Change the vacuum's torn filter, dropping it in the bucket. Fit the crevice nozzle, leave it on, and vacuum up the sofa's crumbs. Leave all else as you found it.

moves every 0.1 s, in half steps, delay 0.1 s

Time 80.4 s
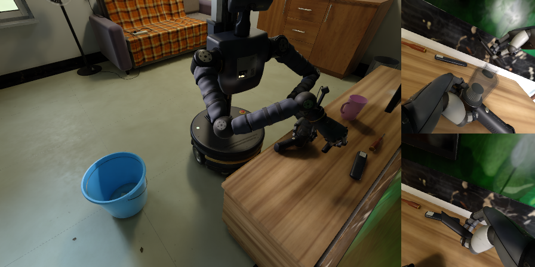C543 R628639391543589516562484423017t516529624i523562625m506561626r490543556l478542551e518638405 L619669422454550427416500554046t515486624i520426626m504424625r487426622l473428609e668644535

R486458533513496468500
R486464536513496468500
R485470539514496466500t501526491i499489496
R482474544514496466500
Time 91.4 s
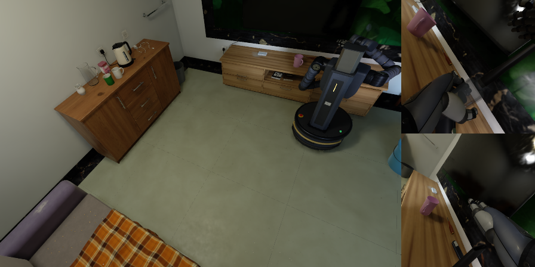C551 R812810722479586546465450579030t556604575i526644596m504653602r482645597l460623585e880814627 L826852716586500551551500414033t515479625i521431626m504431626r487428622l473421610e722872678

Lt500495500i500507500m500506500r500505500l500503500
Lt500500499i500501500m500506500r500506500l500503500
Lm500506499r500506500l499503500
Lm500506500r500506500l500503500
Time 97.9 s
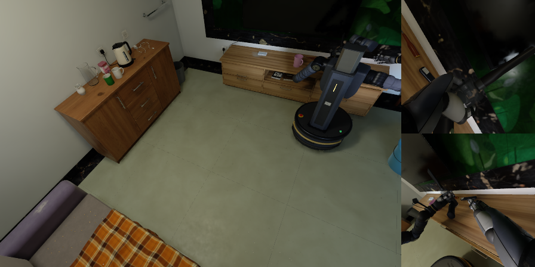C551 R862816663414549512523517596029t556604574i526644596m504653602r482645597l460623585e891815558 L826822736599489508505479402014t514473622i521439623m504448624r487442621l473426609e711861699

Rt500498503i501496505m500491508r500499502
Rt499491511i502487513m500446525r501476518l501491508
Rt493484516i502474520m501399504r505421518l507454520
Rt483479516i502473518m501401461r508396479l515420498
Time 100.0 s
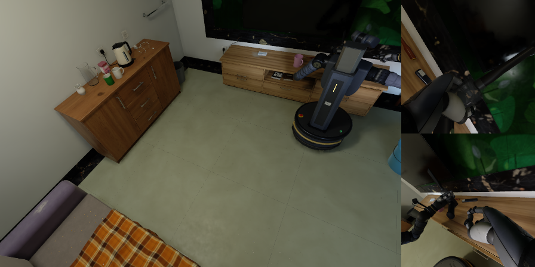C551 R862809664414549512523517596000t532578595i529610622m505540564r490537559l478537555e891808559 L826815736599489508505479402014t515472622i521438624m505447624r487442621l472427609e711854699

Ll500502500 B500500516
B500500527
B500500537
R498498500 L498498500 B500500546
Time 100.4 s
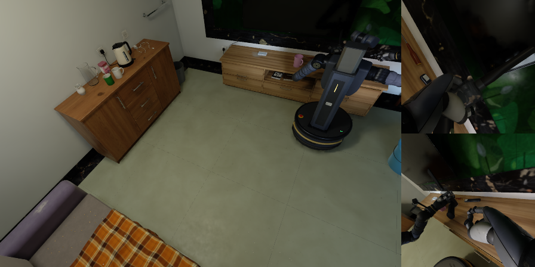C551 R857809673413549504514517598000t532578595i529610622m505540564r490537559l478537555e894808568 L814815741598489517514479403014t515472622i521438624m505447624r487442621l472428609e704854695

R498498502 B500500554
Ll501502500 B500500561
R498500500 L498500500 B500500567
B500500572
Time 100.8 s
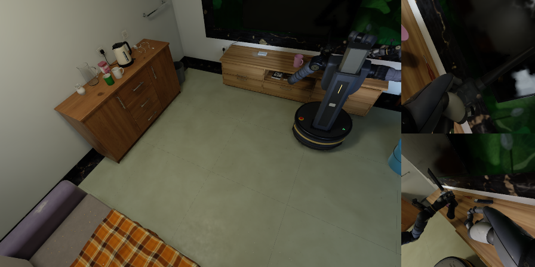C551 R844809688414549489497517599000t532578595i529610622m505540564r490537559l478537555e899808594 L790815748594489533530479407014t515472622i521438624m505447624r487442621l472428609e689854683

L498498500 B500500575
R500500500500498500500 B500500577
B500500578
B500500578
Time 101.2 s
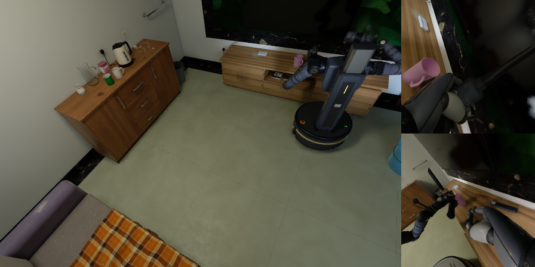C551 R819809707420549466470517594000t532578595i529610622m505540564r490537559l478537555e898808627 L751815751582489557554479418014t515472622i521438624m505447624r487442621l472428609e672854663

B500500575
B500500571
B500500566
B500500560
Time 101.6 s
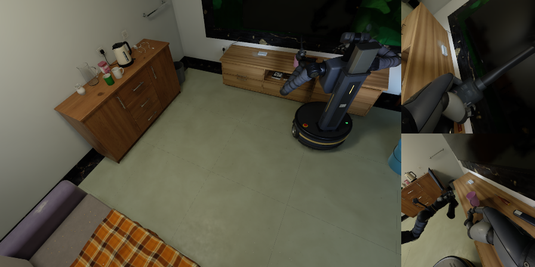C551 R799809716428549451453517586000t532578595i529610622m505540564r490537559l478537555e889808657 L724815746569489571568479430014t515472622i521438624m505447624r487442621l472428609e662854642

B500500552
B500500544
L502498500 B500500535
R502498498500502500500 B500500525
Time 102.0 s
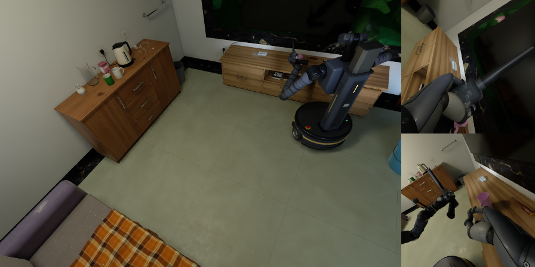C551 R783809721436549441441517579000t532578595i529610622m505540564r490537559l478537555e881808674 L704815740559489580578479440014t515472622i521438624m505447624r487442621l472428609e658854628

L502498500 B500500514
R502500498 L504498501 B500500506
R502500500 Lt504479495 B500500507
L500498500 B500500516
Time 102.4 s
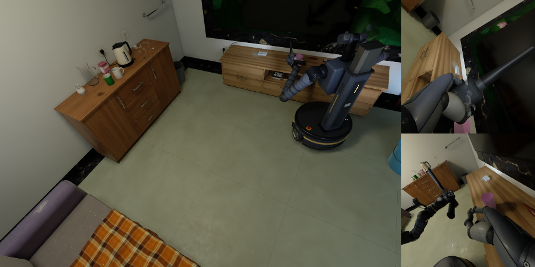C551 R779809721437549440439517577000t532578595i529610622m505540564r490537559l478537555e879808678 L701815738556489582580479443014t515472622i521438624m505447624r487442621l472428609e658854625

B500500527
R498500500 B500500538
R498500500 L498498498 B500500547
B500500555
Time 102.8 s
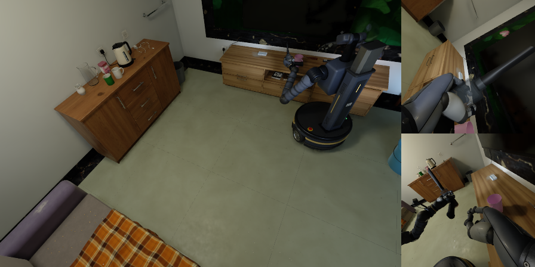C551 R764809723446549432429517569000t532578595i529610622m505540564r490537559l478537555e870808691 L683815729545489589586479454015t516473623i521438624m505448624r487443621l472428609e656854613

B500500562
Lt502478494r501504499l501502500 B500500568
L498498500 B500500572
R498500498 B500500575
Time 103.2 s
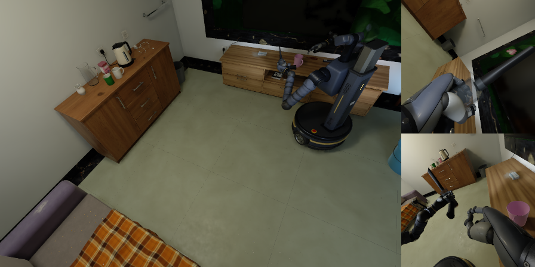C551 R742809721459549423418517555000t532578595i529610622m505540564r490537559l478537555e851808711 L662815712528489595593479471015t516473623i521438624m505448624r487442621l473429609e656854592

L500498498 B500500578
B500500578
R500498500 B500500577
B500500574
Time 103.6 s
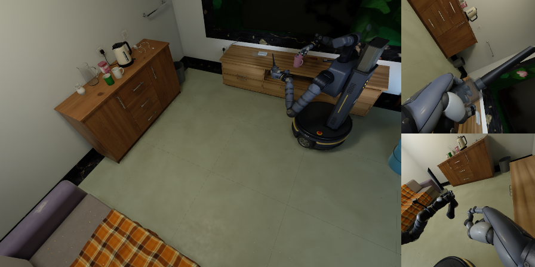C551 R715809713479549416407517533000t532578595i529610622m505540564r490537559l478537555e823808730 L639815686504489599598479494015t516473623i521438624m505448624r487442621l473429609e663854567

B500500571
B500500565
B500500559
R502500500 B500500551
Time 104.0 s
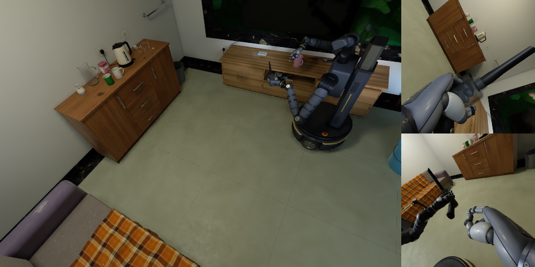C551 R692809700498549413402517512000t532578595i529610622m505540564r490537559l478537555e796808740 L625815656482489598597479516015t516473623i521438624m505448624r487442621l473429609e673854548

B500500542
L502498502 B500500532
B500500523
R502500502 B500500513
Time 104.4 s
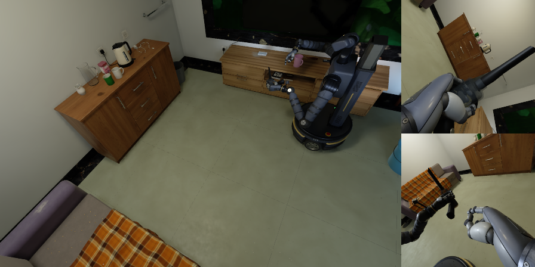C551 R685809694506549413402517503000t532578595i529610622m505540564r490537559l478537555e782808743 L621815645473489596595479524015t516473623i521438624m505448624r487442621l473429609e680854539

R504500502 L500498502 B500500506
B500500508
B500500518
R498498498 L500500498 B500500530
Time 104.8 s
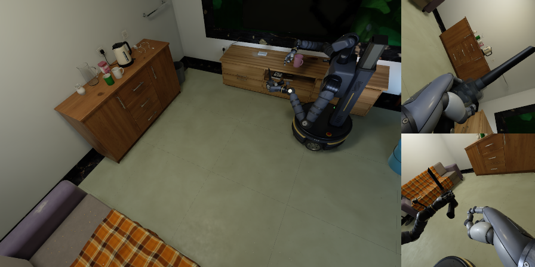C551 R682809692508549413401517500000t532578595i529610622m505540564r490537559l478537555e778808743 L620815640470489595594479527015t516473623i521438624m505448624r487442621l473429609e682854537

B500500540
L500498498 B500500549
R500500498 L500498498 B500500556
B500500563
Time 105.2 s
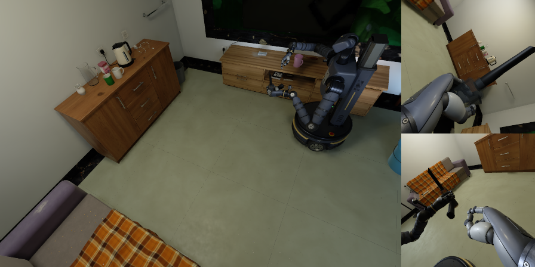C551 R670809679521549415402517486000t532578595i529610622m505540564r490537559l478537555e757808744 L616815619457489589589479541015t516473623i521438624m505448624r487442621l473429609e693854526

L500498498 B500500569
B500500573
B500500576
B500500578
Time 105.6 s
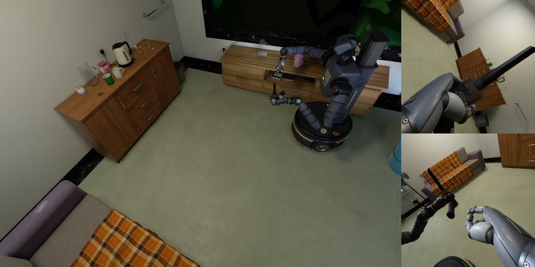C551 R656809657539549422408517464000t532578595i529610622m505540564r490537559l478537555e727808740 L617815586438489578578479559015t516473623i521438624m505448624r487442621l473429609e713854512

B500500578
R500498498 B500500576
B500500573
R500500500 B500500569
